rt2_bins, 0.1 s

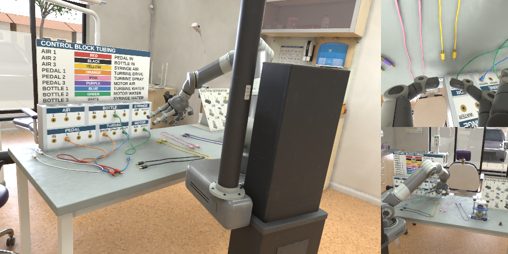R 756 0 943, 34 32 -89, -36 91 19, 21, tips 0 -23 158, 30 125 157, 0 21 160, -30 119 162. Base. Camera -573 540 1283, 87 -44 -24, -43 -90 10

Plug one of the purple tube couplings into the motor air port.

0 135 109 124 125 128 127 221 128 128 128 128 128 128 128 128 128 128 128 128 128 128 128
